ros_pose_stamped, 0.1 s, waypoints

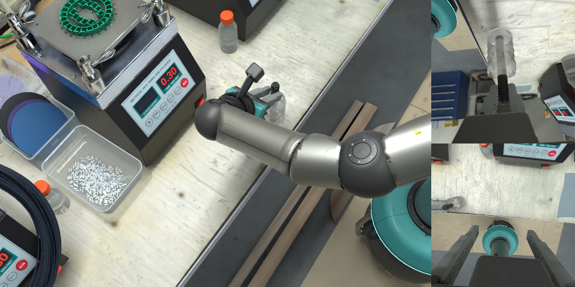R 462 14 312, 0 0 -100, 0 -100 0, 80. L 452 219 121, -1 -78 -63, 100 0 -1, 16. Camera 179 677 921, 33 -33 -88, -80 -59 -8
right_pose: {position: {x: 0.4621, y: 0.0140, z: 0.3117}, orientation: {x: -1.000, y: 0.000, z: 0.000, w: 0.000}}
right_gripper: {position: 0.0800}
left_pose: {position: {x: 0.4525, y: 0.2190, z: 0.1215}, orientation: {x: 0.636, y: 0.639, z: -0.309, w: 0.302}}
left_gripper: {position: 0.0165}

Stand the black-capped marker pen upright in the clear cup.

right_pose: {position: {x: 0.4622, y: 0.0140, z: 0.3116}, orientation: {x: -1.000, y: 0.000, z: 0.000, w: 0.000}}
left_pose: {position: {x: 0.4524, y: 0.2191, z: 0.1210}, orientation: {x: 0.636, y: 0.639, z: -0.309, w: 0.302}}
left_gripper: {position: 0.0445}
